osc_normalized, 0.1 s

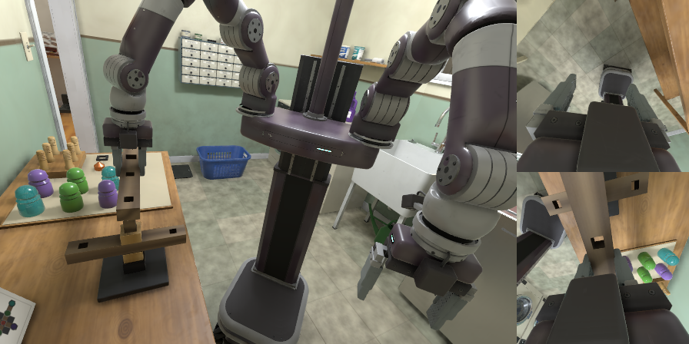R 438 -353 1045, 0 -8 -100, 70 -72 5, 40. L 515 251 1038, 0 0 -100, 0 -100 0, 94. Base. Camera 831 86 1351, -86 -25 -45, -35 92 15

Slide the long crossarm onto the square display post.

[0.119, 0.118, -0.019, -0.008, 0.004, 0.002, 0.37, 0.000, 0.000, 0.000, 0.000, 0.000, 0.000, -1.00, 0.000, 0.000, 0.000]
